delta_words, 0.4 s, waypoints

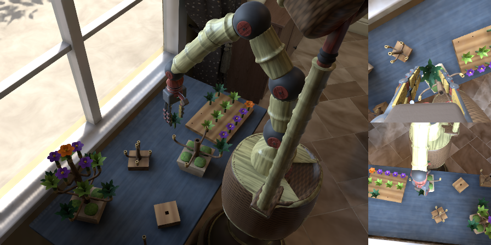R -14 1112 1010, 0 100 0, 81 0 58, 55. Base. Camera 1390, 2 75 66, 100 -3 0

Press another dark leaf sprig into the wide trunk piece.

R left 5 down 18 near 24 tipright 1 close 3 B500500500
